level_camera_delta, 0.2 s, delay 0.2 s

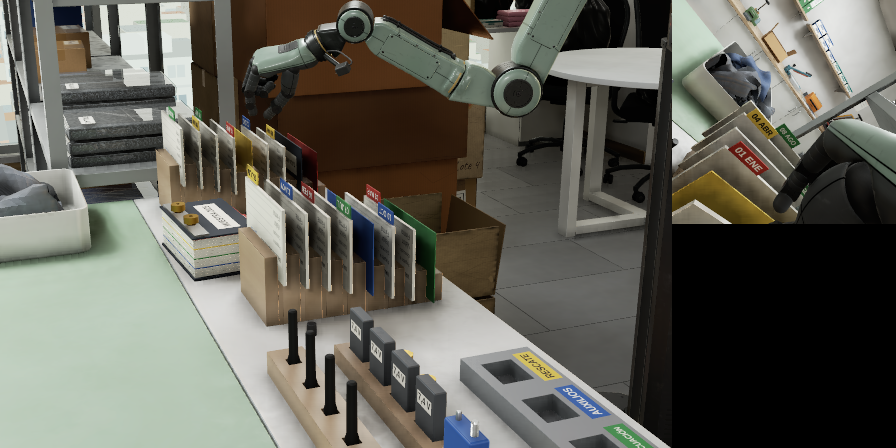R -155 375 1909, -33 90 29, -94 -30 -16, 3, tips 20 39 149, 22 70 149, 8 52 89, -13 49 79. Base. Camera 583, 0 31 95, 100 1 0

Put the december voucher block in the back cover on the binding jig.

R500531500500500500501t499501500i500502500m500500500r500500500 B500500500
